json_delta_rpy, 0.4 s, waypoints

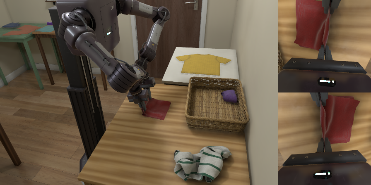R 278 -22 37, 22 13 -97, 98 0 22, 3. L 278 93 37, 22 -13 -97, -97 -1 -22, 3. Base. Camera 620 -1000 820, -29 79 -54, 95 30 -8

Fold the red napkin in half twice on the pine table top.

{"right": {"position": {"x": -16.3, "y": 0.0, "z": -15.1}, "rotation": {"roll": 0.1, "pitch": -1.5, "yaw": 0.0}, "grip": 0.00}, "left": {"position": {"x": -15.9, "y": -0.2, "z": -14.7}, "rotation": {"roll": 0.0, "pitch": -1.2, "yaw": 0.0}, "grip": 0.01}, "base": {"forward": 0.1, "left": -0.6, "turn_left": 0.0}}
